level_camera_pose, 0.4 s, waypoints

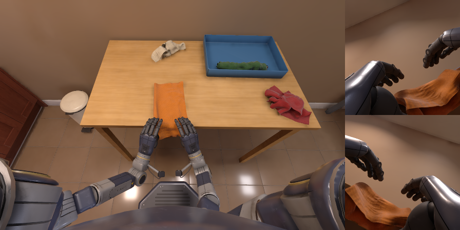R 28 663 317, -42 20 89, -9 -98 18, 77, tips 15 1 124, 21 94 125, 4 94 125, -13 94 122, -27 93 108. L -62 658 312, 34 24 91, -9 97 -22, 79, tips 15 0 125, 21 -94 126, 4 -94 125, -13 -93 122, -28 -95 107. Base. Head 0 60. Camera 1522, 0 87 50, 100 0 0
R507666329458520589491402518077t500500500i500500500m500500500r500500500l500500500 L484665328534524591491597478079t500500500i500500500m500500500r500500500l500500500 B500500500 E500500

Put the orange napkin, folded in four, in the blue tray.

R507665327459523588490403521061t501515500i500490500m500494500r500492500l500494501 L484664326535526590490596475067t500495500i500507500m500508500r500506500l500508503
